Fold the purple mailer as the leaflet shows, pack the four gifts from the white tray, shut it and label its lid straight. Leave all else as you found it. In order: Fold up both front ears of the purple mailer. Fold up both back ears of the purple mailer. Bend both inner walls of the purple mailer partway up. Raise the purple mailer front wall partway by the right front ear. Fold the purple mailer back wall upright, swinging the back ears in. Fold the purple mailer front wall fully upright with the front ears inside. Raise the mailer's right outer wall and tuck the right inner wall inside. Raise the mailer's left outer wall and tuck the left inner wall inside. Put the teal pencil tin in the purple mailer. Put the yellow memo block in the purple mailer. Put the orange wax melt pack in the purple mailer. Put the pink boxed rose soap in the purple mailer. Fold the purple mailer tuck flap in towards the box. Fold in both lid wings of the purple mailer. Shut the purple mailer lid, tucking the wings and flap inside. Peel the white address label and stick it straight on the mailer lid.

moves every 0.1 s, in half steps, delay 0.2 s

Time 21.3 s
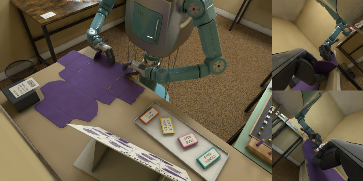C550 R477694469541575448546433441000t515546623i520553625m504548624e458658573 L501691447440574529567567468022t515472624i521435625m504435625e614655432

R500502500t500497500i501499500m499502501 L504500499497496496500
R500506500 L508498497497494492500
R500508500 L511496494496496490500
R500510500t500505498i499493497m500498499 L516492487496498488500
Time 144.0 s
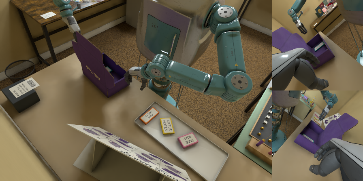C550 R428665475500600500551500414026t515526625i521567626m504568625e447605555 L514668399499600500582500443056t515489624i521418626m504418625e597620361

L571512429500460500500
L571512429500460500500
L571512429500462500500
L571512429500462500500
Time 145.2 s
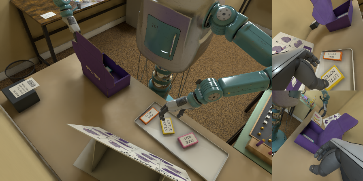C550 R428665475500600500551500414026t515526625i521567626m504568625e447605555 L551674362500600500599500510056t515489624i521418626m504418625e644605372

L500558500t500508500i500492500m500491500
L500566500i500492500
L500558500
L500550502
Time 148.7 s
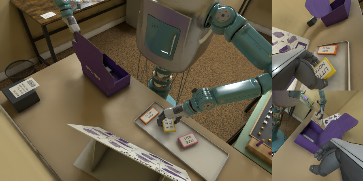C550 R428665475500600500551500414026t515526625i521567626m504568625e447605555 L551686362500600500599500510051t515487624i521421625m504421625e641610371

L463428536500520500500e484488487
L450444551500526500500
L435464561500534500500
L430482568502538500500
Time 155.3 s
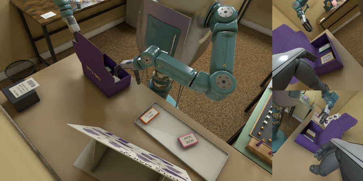C550 R428665475500600500551500414026t515526625i521567626m504568625e447605555 L503667409500600500590500456096t516513623i521394624m504393625e585623363

L532508460500462498500
L530508463500462500500e542498499
L531508464500462500500
L529508467500462500500
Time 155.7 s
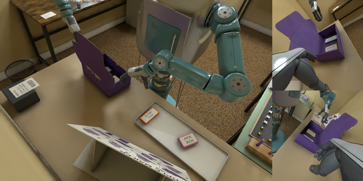C550 R428665475500600500551500414026t515526625i521567626m504568625e447605555 L511669400500600500599500483096t516513623i521394624m504393625e598624362

L527508465500462500500
L527508465500462498500
L526508463500462498500
L527508465498462500500
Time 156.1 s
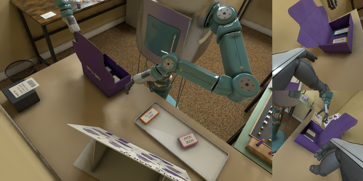C550 R428664475500600500551500414026t515526625i521567626m504568625e447605555 L517670392499600500599500511096t516513623i521394624m504393625e607624363

L527508465498462500500
L527508465500462500500
L527508465500462500500
L529508465500460500500
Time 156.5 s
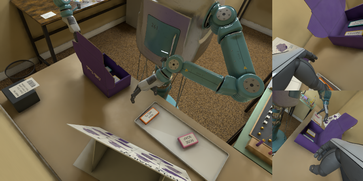C550 R428665475500600500551500414026t515526625i521567626m504568625e447605555 L523672384500600500591500542096t516513623i521394624m504393625e613625364

L529508467500460498500
L531508468500462498500
L524506476500472500500
L512504488498486500500
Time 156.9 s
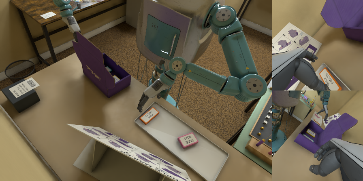C550 R428665475500600500551500414026t515526625i521567626m504568625e447605555 L529674378500600500577500563096t516513623i521394624m504393625e616626365

hold
L498500500500500500500
hold
hold
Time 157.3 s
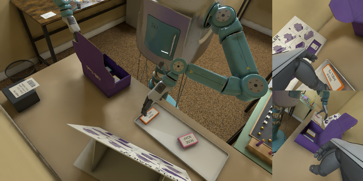C550 R428665475500600500551500414026t515526625i521567626m504568625e447605555 L531674375500600500571500571096t516513623i521394624m504393625e618627366

L500524498e500502502
L499548496e501510506
L499558496
L499554496
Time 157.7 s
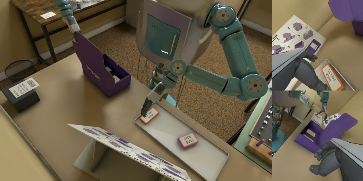C550 R428664475500600500551500414026t515526625i521567626m504568625e447605555 L531677375500600500571500570096t516513623i521394624m504393625e618627366

L500548498
L500542500
L500530500
L500522500
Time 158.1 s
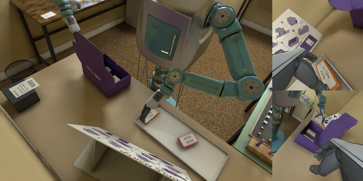C550 R428665475500600500551500414026t515526625i521567626m504568625e447605555 L531688374500600500571500571096t516513623i521394624m504393625e618631368

L500516500
L500514502
L500508500
L500504500
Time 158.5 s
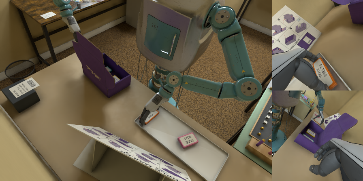C550 R428665475500600500551500414026t515526625i521567626m504568625e447605555 L531693374500600500571500570096t516513623i521394624m504393625e618633369

hold
hold
L500502500498500500500t500490502i500505501m500505500
L500502500498500502500
L502500500498500502500t500495501i500502501m500505500
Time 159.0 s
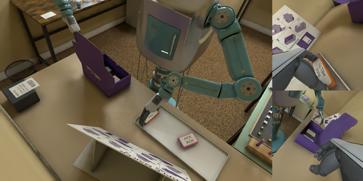C550 R428665475500600500551500414026t515526625i521567626m504568625e447605555 L531694374499600500571501570096t516512623i521395624m504393625e618633370

L502500500t500497501i500504501m500501500
Lt499492502i500508502m500502500
Lt499486503i500511503m500503501
Lt500482503i500511503m500505501
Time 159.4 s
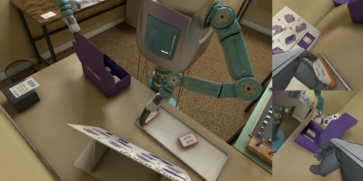C550 R428665475500600500551500414026t515526625i521567626m504568625e447605555 L531694374498600499571502570096t516509624i521396625m504396625e619634370

L500498500
L500490500i499512502
L500480498
L500472498
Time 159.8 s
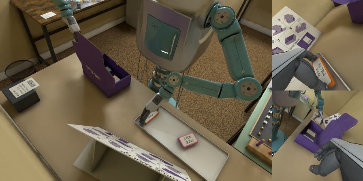C550 R428665475500600500551500414026t515526625i521567626m504568625e447605555 L531693375499600499571502570095t515507624i521397625m504397626e619634370

L498456502500502500500
L495434505500506500500e495470485
L488420512500514500500e490464479
L479424522500524500500
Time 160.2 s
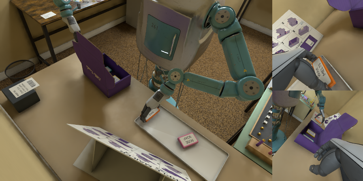C550 R428665475500600500551500414026t515526625i521567626m504568625e447605555 L531686375498600499572502570095t515507624i521397625m504397626e619632369

L472440529500532500500
L469458532500536500500
L469472534500538500500
L469482536500538500500
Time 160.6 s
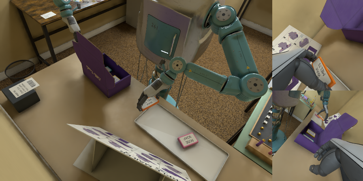C550 R428665475500600500551500414026t515526625i521567626m504568625e447605555 L526671379498600499583502555095t515507624i521397625m504397626e616625365

L472490537500538500500
L474494539500538500500
L474496539502538500500
L474496539502540500500
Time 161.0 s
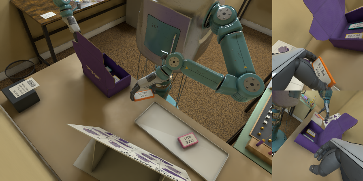C550 R428665475500600500551500414026t515526625i521567626m504568625e447605555 L520668387498600499595502530095t515507624i521397625m504397626e611624363

L474496539500540500500
L472496537500538500500
L470496537500538500500e463492494
L470498537500538500500e461490494
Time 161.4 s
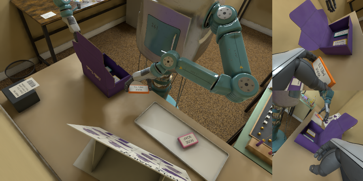C550 R428665475500600500551500414026t515526625i521567626m504568625e447605555 L515667395498600500600502502095t515507624i521397625m504397626e606624362

L468498540500538502500
L465498544502538500500
L455498548502538500500
L448498555500538500500
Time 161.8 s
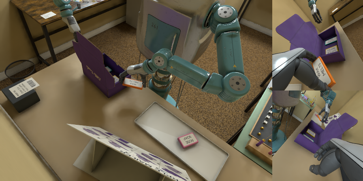C550 R428665475500600500551500414026t515526625i521567626m504568625e447605555 L508667404498600500596502474095t515507624i521397625m504397626e597623362

L441500560500534500500
L436500563500528502500
L432500566500524502500
L432500566500524500500
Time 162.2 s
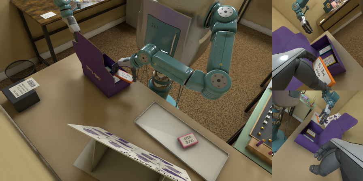C550 R428665475500600500551500414026t515526625i521567626m504568625e447605555 L496667416499600501586502450095t515507624i521397625m504397626e581623364

L432502566500522500500
L432506564500522502500e417496548
L440518557500518502500e431500548
L454538542500514500500
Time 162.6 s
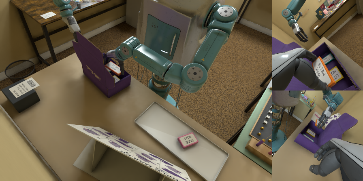C550 R428665475500600500551500414026t515526625i521567626m504568625e447605555 L482667430499600501577502436095t515507624i521397625m504397626e562624372

L472556527500508500500
L488562512500504502500
L498562502
L500560500t501485502
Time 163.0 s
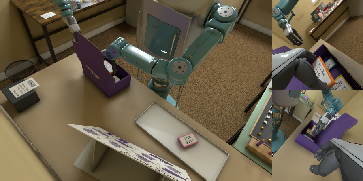C550 R428665475500600500551500414026t515526625i521567626m504568625e447605555 L473676438499600501570501429095t515507624i521397625m504397626e551626381

L500552500
L500534500
L500520500
L500518500
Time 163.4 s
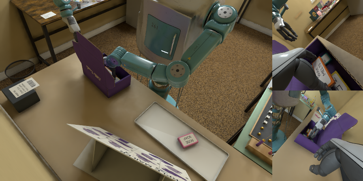C550 R428665475500600500551500414026t515526625i521567626m504568625e447605555 L473688438499600501570502429095t515507624i521398625m504397626e552632385

L500514500
hold
hold
hold
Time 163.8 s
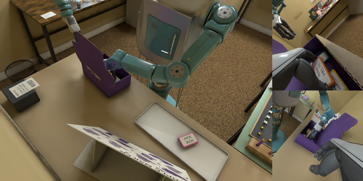C550 R428665475500600500551500414026t515526625i521567626m504568625e447605555 L473691438498600501570502429095t515507624i521398625m504397626e552634386

hold
L500500498t501488502i500509502m500503500
Lt500496501i500503501m500501500
Lt500501500i500499500m500499500
Lt500501500i500499500m500498500
Lt500501500i500499500m500498500
Lt500501500i500498500
Lt500503499i500497499
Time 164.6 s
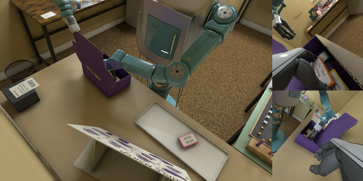C550 R428665475500600500551500414026t515526625i521567626m504568625e447605555 L473691438498600501570502429096t516510623i521395624m504396625e552634386

hold
hold
hold
Li500499500m500499500
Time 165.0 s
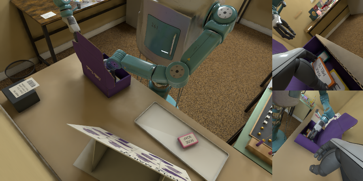C550 R428665475500600500551500414026t515526625i521567626m504568625e447605555 L473691438498600501570502429096t515513622i521394624m504395625e552634386

hold
L500498500t500499501i500501500
L500488500
L500478500
L500474500
L502470500
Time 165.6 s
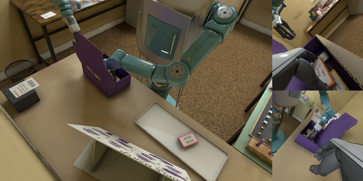C550 R428665475500600500551500414026t515526625i521567626m504568625e447605555 L473690438498600501570502429096t515512623i521395624m504394626e552634386

L502450502
L504432501e492462479
L513424494
L525428482
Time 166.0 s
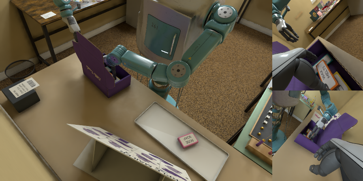C550 R428665475500600500551500414026t515526625i521567626m504568625e447605555 L474683438498600501570502429096t515512623i521395624m504394626e552631384

L544450458
L563474439500500498500
L573490427
L575496427
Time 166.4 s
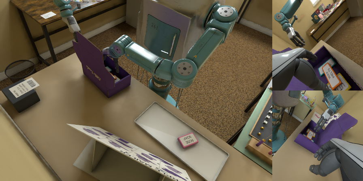C550 R428665475500600500551500414026t515526625i521567626m504568625e447605555 L479668434498600501570502429096t515512623i521395624m504394625e556623376

L575500427500502498500
L575500427
L575500427499504496500e588482469
L575502427498504498500
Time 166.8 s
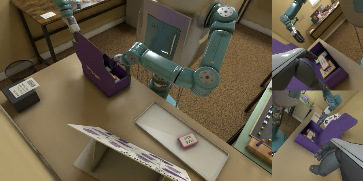C550 R428665475500600500551500414026t515526625i521567626m504568625e447605555 L497667416499600501570502428096t515512623i521395624m504394625e579622364

L575504427498508498500
L577508428500510498500
L577508428500512498500
L577510428500512498500
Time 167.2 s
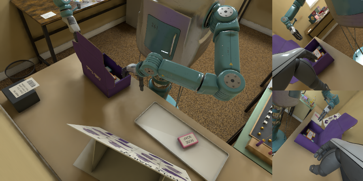C550 R428665475500600500551500414026t515526625i521567626m504568625e447605555 L511667402499600500567500426096t515512623i521395624m504394625e593619361

L577510428500512498500
L577510426500512500500
L575508427500512500500e562480508
L577508428500512500500e552478508
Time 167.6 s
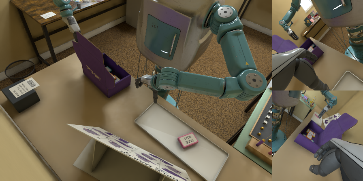C550 R428665475500600500551500414026t515526625i521567626m504568625e447605555 L527669387500600500561500421096t515512623i521395624m504394625e610617361

L577508428500514498500e546480509
L577510428500514498500
L575510429500512498500
L577510428500512500500
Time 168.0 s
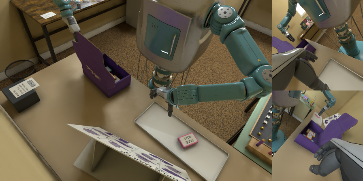C550 R428665475500600500551500414026t515526625i521567626m504568625e447605555 L543671372499600500553501415096t515512623i521395624m504394625e622613363

L577508428500512500500
L577508428498512498500
L575510429498512498500
L570508434500512500500
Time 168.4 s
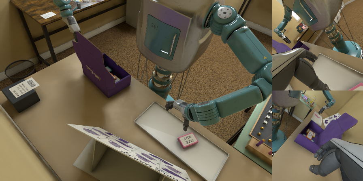C550 R428665475500600500551500414026t515526625i521567626m504568625e447605555 L560673357499600501546501411096t515512623i521395624m504394625e629611365

L546506458500508500500
hold
L500500498
hold
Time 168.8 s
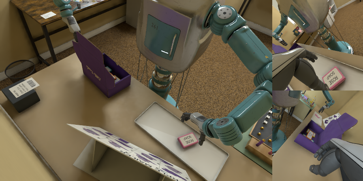C550 R428664475500600500551500414026t515526625i521567626m504568625e447605555 L573674344499600501539501408096t515512623i521395624m504394625e630611365

L500500500
hold
hold
hold
hold
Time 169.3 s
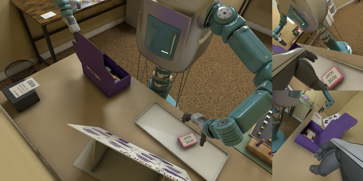C550 R428665475500600500551500414026t515526625i521567626m504568625e447605555 L574674344500600500538500408096t515512623i521395624m504394625e630611365

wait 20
L500524500t500494501i500504501m500501499
L500546498t500488502i500512502m500507500e487510496
L500554498t500485501i500515501m500512500
L498548498498502500500t499494500i500506500m500513500
L500546502t500497500i500504500m500505500
